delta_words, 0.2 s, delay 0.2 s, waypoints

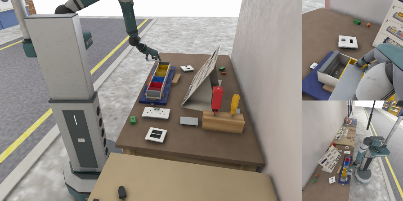R 1 572 1462, 7 87 48, 98 3 -18, 62, tips 15 -4 124, 15 101 125, 6 45 66. Base. Camera 688, -2 54 84, 100 3 0

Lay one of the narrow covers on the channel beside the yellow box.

R right 64 down 23 away 29 tipaway 0 close 15t500505501i501496501m500499501 B500500501
